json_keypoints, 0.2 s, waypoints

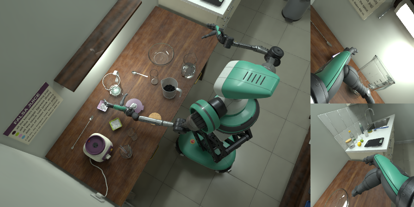R 559 -235 329, 71 50 -50, 57 -82 -1, 96, tips 15 -12 123, 21 106 124, 4 106 125, -13 107 122, -28 104 102. L 588 541 136, 95 -31 0, -31 -95 0, 96, tips 15 37 106, 21 -130 107, 4 -130 108, -13 -131 105, -30 -124 85. Base. Camera -216 647 1794, 33 -18 -93, -56 -83 -4
{"right": {"points": [474.0, -294.3, 388.9, 526.0, -187.0, 329.4, 591.9, -282.4, 327.9], "thumb": [15.0, -12.1, 123.1], "index": [21.1, 105.7, 124.2], "middle": [4.0, 106.4, 125.3], "ring": [-12.5, 106.8, 121.6], "little": [-28.2, 104.4, 102.2]}, "left": {"points": [474.2, 578.4, 135.3, 570.0, 485.8, 135.8, 606.3, 596.0, 135.5], "thumb": [15.0, 36.7, 106.2], "index": [21.1, -130.0, 107.0], "middle": [3.8, -130.4, 108.2], "ring": [-12.7, -130.9, 104.6], "little": [-30.2, -123.7, 85.1]}, "base": [0.0, 0.0, 0.000]}

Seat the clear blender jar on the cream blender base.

{"right": {"points": [474.0, -294.3, 388.9, 526.0, -186.9, 329.5, 591.8, -282.4, 327.9], "thumb": [14.9, -12.0, 123.1], "index": [21.1, 105.6, 124.2], "middle": [3.9, 106.3, 125.3], "ring": [-12.6, 106.7, 121.6], "little": [-28.2, 104.3, 102.2]}, "left": {"points": [488.0, 573.5, 134.9, 583.9, 480.9, 135.4, 620.1, 591.1, 135.2], "thumb": [14.8, 36.9, 106.0], "index": [21.0, -130.0, 107.0], "middle": [3.9, -130.6, 108.2], "ring": [-12.6, -130.3, 105.4], "little": [-30.3, -125.0, 83.2]}, "base": [0.1, -0.1, 0.000]}
